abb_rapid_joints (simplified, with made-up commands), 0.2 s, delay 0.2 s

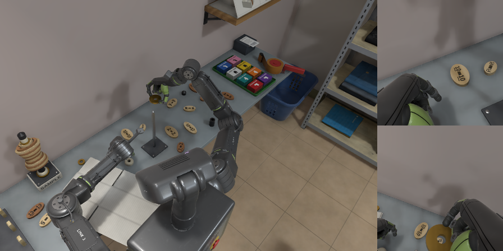R joints 54 66 -9 102 84 -95 36, 460 -370 281, 4 42 -91, 100 -9 0, 27, tips 16 18 107, 16 76 108, 6 45 63, -10 43 56, -22 42 50. L joints 83 -6 -94 78 47 -63 97, 498 -218 58, -3 -37 -93, -100 9 0, 36, tips 15 -11 124, 15 -82 126, 7 -43 74, -10 -40 66, -21 -39 60. Torso joints 316. Base. Camera -159 279 1123, 37 -56 -74, -79 -61 6
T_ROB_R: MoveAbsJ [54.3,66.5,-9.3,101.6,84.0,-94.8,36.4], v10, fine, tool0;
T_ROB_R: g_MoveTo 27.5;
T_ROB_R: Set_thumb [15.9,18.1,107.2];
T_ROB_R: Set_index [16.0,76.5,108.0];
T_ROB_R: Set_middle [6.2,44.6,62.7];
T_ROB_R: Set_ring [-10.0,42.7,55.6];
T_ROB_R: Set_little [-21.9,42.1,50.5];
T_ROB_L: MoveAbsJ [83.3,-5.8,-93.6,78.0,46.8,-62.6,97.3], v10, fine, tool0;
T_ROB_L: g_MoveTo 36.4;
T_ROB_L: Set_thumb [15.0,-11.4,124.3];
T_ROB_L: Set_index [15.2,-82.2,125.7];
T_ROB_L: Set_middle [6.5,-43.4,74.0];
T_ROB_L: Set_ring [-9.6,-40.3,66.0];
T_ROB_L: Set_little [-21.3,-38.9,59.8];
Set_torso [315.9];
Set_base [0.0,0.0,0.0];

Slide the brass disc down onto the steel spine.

T_ROB_R: MoveAbsJ [53.2,66.8,-8.7,104.9,84.6,-94.7,39.3], v80, fine, tool0;
T_ROB_R: g_MoveTo 12.5;
T_ROB_R: Set_thumb [16.0,24.8,105.3];
T_ROB_R: Set_index [17.0,69.2,106.1];
T_ROB_R: Set_middle [6.2,44.7,62.7];
T_ROB_R: Set_ring [-10.2,42.9,55.4];
T_ROB_R: Set_little [-21.6,42.1,50.4];
T_ROB_L: MoveAbsJ [83.3,-5.8,-93.6,78.1,46.8,-62.6,97.4], v10, fine, tool0;
T_ROB_L: g_MoveTo 36.2;
T_ROB_L: Set_thumb [15.4,-11.5,124.8];
T_ROB_L: Set_index [15.1,-82.3,125.7];
T_ROB_L: Set_middle [6.5,-43.5,74.1];
T_ROB_L: Set_ring [-9.6,-40.9,66.1];
T_ROB_L: Set_little [-21.1,-38.9,60.0];
